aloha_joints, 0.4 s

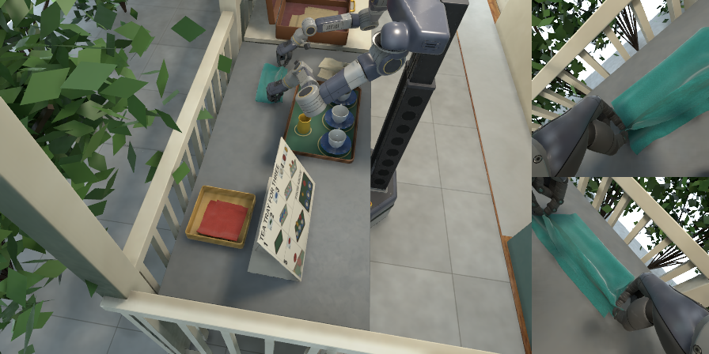R joints 77 38 -97 90 40 -45 -3, 501 -238 15, 6 2 -100, 94 34 7, 0, tips 16 40 123, 17 55 124, 7 45 63, -10 43 56, -22 42 51. L joints 22 61 -111 86 17 -66 92, 504 34 18, 5 1 -100, -100 -1 -5, 0, tips 16 -39 123, 16 -55 124, 7 -45 63, -10 -43 56, -22 -42 51. Torso joints 635. Base. Camera 309 1349 1270, 10 -56 -82, -98 -17 0
[0.380, 1.056, -1.933, 1.494, 0.291, -1.151, 1.612, 0.00, 0.016, -0.039, 0.123, 0.016, -0.055, 0.124, 0.007, -0.045, 0.063, -0.010, -0.043, 0.056, -0.022, -0.042, 0.051, 1.352, 0.671, -1.691, 1.568, 0.695, -0.779, -0.044, 0.00, 0.016, 0.040, 0.123, 0.017, 0.055, 0.124, 0.007, 0.045, 0.063, -0.010, 0.043, 0.056, -0.022, 0.042, 0.051, 0.635, 0.000, 0.000, 0.000]

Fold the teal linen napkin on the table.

[0.386, 1.052, -1.937, 1.512, 0.284, -1.164, 1.617, 0.09, 0.015, -0.028, 0.124, 0.015, -0.065, 0.125, 0.006, -0.043, 0.072, -0.010, -0.040, 0.064, -0.021, -0.039, 0.058, 1.378, 0.661, -1.710, 1.589, 0.681, -0.786, -0.041, 0.09, 0.015, 0.028, 0.125, 0.015, 0.065, 0.126, 0.007, 0.044, 0.071, -0.010, 0.040, 0.065, -0.021, 0.039, 0.058, 0.635, 0.000, 0.000, 0.000]
